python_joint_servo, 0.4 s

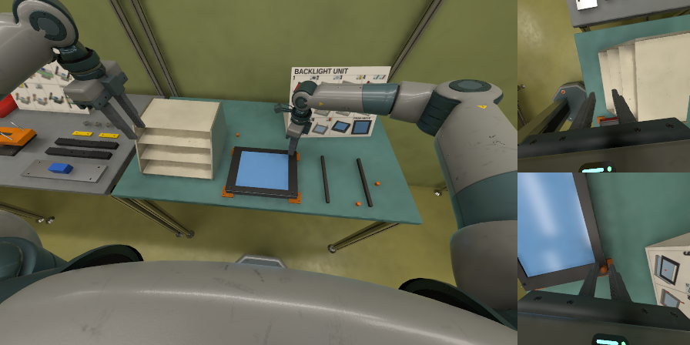R joints 85 23 -103 90 -95 76 -1, 632 -90 51, 0 -1 -100, 93 -36 0, 24. L joints 74 70 -56 119 95 -110 -41, 478 419 267, -1 0 -100, 100 0 -1, 40. Torso joints 777. Base. Head 6 57. Camera 126 9 638, 53 5 -84, 10 -100 0
right.servo_j([1.485, 0.405, -1.792, 1.570, -1.656, 1.319, -0.021])
right.gripper.move(0.024)
left.servo_j([1.293, 1.225, -0.969, 2.083, 1.662, -1.911, -0.720])
left.gripper.move(0.040)
torso.move(0.777)
base.move(0.000, 0.000, 0.000)
head.move(0.099, 0.999)

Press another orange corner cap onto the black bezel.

right.servo_j([1.525, 0.430, -1.774, 1.619, -1.630, 1.352, -0.007])
left.servo_j([1.292, 1.226, -0.969, 2.085, 1.662, -1.911, -0.720])
head.move(0.097, 0.997)
